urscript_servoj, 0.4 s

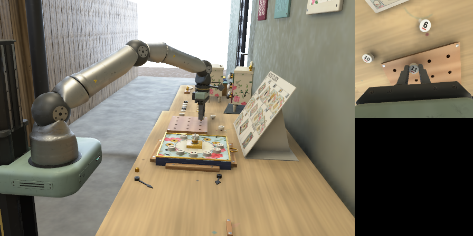R joints -53 59 -13 51 12 71 54, 507 516 48, 0 0 -100, -19 -98 0, 25. Torso joints 475. Base. Camera 519 -937 453, -8 96 -28, 100 9 3
servoj([-0.9321, 1.0279, -0.2306, 0.8842, 0.2058, 1.2473, 0.9392])
rq_move(197)
set_torso([0.475])
set_base([0.000, 0.000, 0.0000])

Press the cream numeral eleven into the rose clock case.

servoj([-0.8267, 0.8461, -0.1861, 1.1662, 0.1543, 1.1464, 0.6035])
rq_move(255)
set_base([0.000, 0.000, -0.0001])
